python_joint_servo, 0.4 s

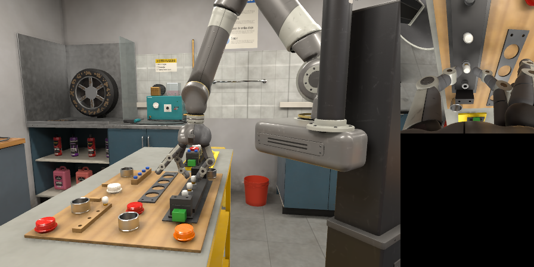R joints -17 28 14 132 -24 21 -6, 405 204 89, 4 4 -100, 67 74 5, 22, tips 0 -24 175, 30 116 165, 0 22 178, -30 117 163. Torso joints 859. Base. Camera -387 689 369, 83 -54 -15, -55 -84 -1
arm.servo_j([-0.303, 0.490, 0.241, 2.312, -0.415, 0.364, -0.107])
arm.gripper.move(0.022)
arm.move_thumb(0.000, -0.024, 0.175)
arm.move_index(0.030, 0.116, 0.165)
arm.move_middle(0.000, 0.022, 0.178)
arm.move_ring(-0.030, 0.117, 0.163)
torso.move(0.859)
base.move(0.000, 0.000, 0.000)

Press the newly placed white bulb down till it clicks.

arm.servo_j([-0.275, 0.448, 0.272, 2.315, -0.403, 0.412, -0.142])
arm.gripper.move(0.009)
arm.move_thumb(0.000, -0.017, 0.175)
arm.move_index(0.030, 0.125, 0.157)
arm.move_middle(0.000, 0.014, 0.178)
arm.move_ring(-0.030, 0.125, 0.157)
